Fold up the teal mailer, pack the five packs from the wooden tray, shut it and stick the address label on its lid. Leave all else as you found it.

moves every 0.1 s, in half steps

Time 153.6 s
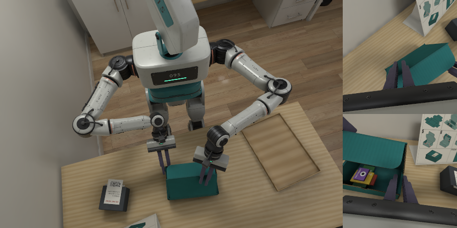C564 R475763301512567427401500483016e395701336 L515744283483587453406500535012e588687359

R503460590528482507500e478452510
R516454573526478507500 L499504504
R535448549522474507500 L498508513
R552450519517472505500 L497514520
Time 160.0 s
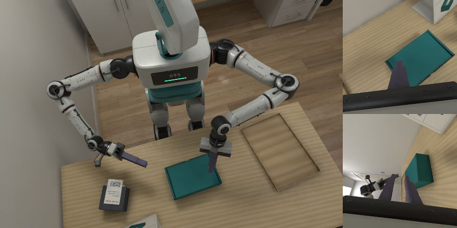C564 R449751305591511459490599506030e352709386 L525758298489587451402500522000e599692366

R394508503501530504500
R396514502501530504500
R398522501501528504500
R398528501501528504500
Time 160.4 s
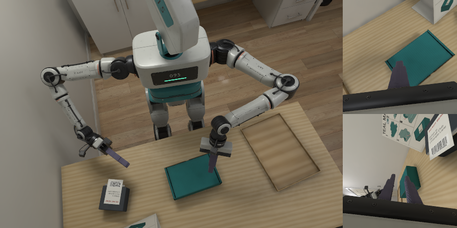C564 R426754305579514440489599509030e349698398 L525758298489587451402500522000e599692366

R396530500503530503500e498476535
R398528501503530503500
R406524500501526504500
R441518501501516504500
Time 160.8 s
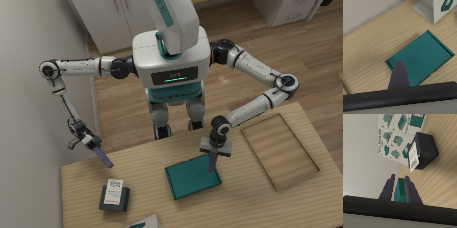C564 R405760306565517426488598513030e349693404 L525758298489587451402500522000e599692366

hold
R500502500500502500500
hold
hold
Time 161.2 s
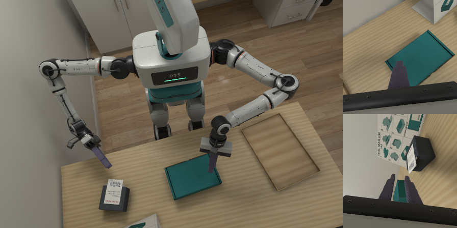C564 R405760306564517425489598513030e349692404 L525758298489587451402500522000e599692366

R503540490
R505578479
R507572466
R509542456
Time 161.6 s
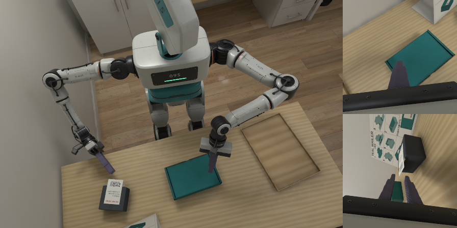C564 R406773300564517425489599513030e349701396 L525758298489587451402500522000e599692366

R511516449
R509504450
R505500468
hold
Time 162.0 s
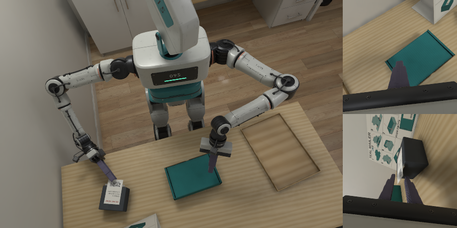C564 R408774292564517425489598513030e351707391 L525758298489587451402500522000e599692366

R498500501500500500500
hold
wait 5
R501500502
hold
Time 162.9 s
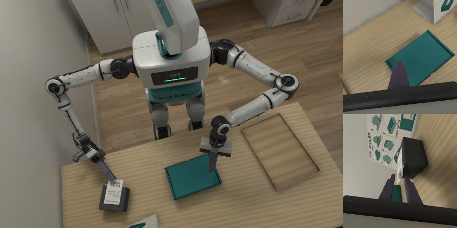C564 R408774292564517425489599513030e351707391 L525758298489587451402500522000e599692366

hold
hold
R500500500500500500470
hold
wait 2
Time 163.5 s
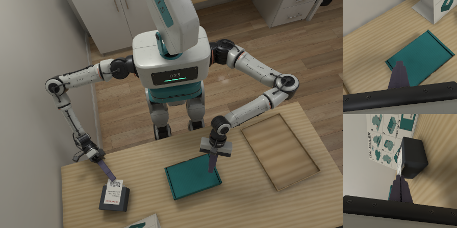C564 R408774292564517425489599513000e351707391 L525758298489587451402500522000e599692366

hold
hold
hold
hold
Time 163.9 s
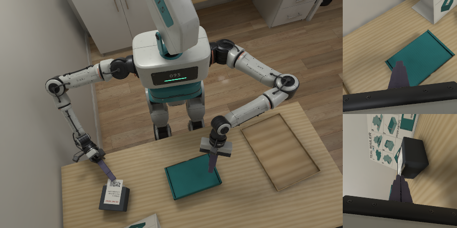C564 R408774292564516425490599513000e351707391 L525758298489587451402500522000e599692366

hold
hold
hold
hold
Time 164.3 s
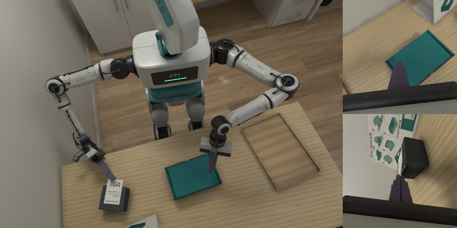C564 R408774292564516425489599512000e351707391 L525758298489587451402500522000e599692366

R499492503
R498466505500500500500
R499432509494500496500
R505410513490498491500
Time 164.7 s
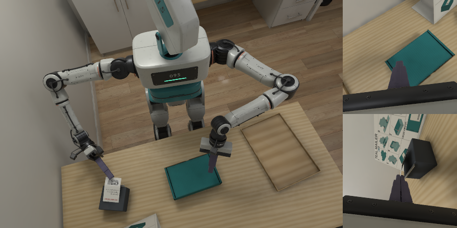C564 R407764294564513425491599510000e350703394 L525758298489587451402500522000e599692366

R526418514490496489500
R559444515491492493500
R586472513494488496500
R598490513497488499500
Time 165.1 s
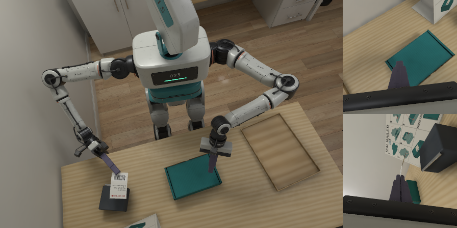C564 R419754297569506428495600505000e349700397 L525758298489587451402500522000e599692366

R600500512500488500500
R601502514501486502500
R601502514501486502500
R600502512503488501500
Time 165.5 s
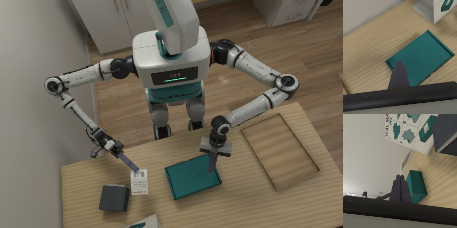C564 R441754299575507435494600504000e351706391 L525758298489587451402500522000e599692366

R600504512503488501500
R601504514501486502500e520536450
R600502512501486502500
R600502512501488502500
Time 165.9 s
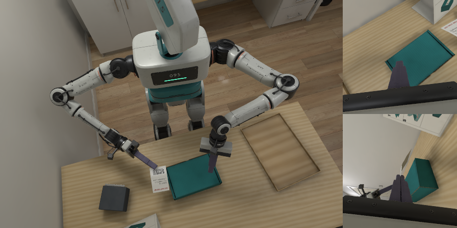C564 R466754302582509443493600504000e355714381 L525758298489587451402500522000e599692366

R601504514503488501500
R598502513503488501500
R598502513501488502500e542550451
R600502512501488502500e549538442
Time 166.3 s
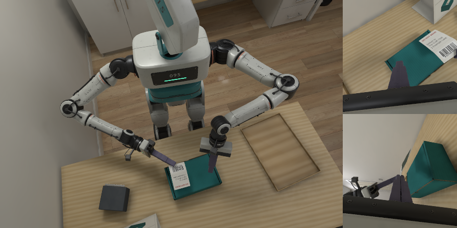C564 R488755306587510451491600505000e363725371 L525758298489587451402500522000e599692366

R577502508501490502500
R536502504
hold
hold
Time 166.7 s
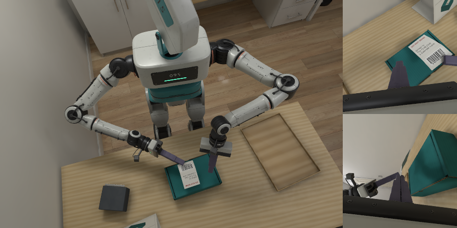C564 R495755307588510454491599505000e368728364 L525758298489587451402500522000e599692366

hold
hold
hold
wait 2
R499524498 L473508480502506499500
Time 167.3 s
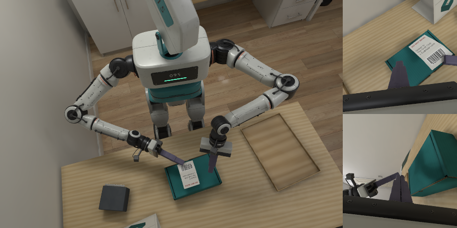C564 R495755306588510454491599505000e368728364 L525759298489587451402500522000e599692366

R499548498 L444516459504510499500
R498554501 L432520455504510499500
R500546500 L436520460504510499500
R500532500 L441522466e442510464
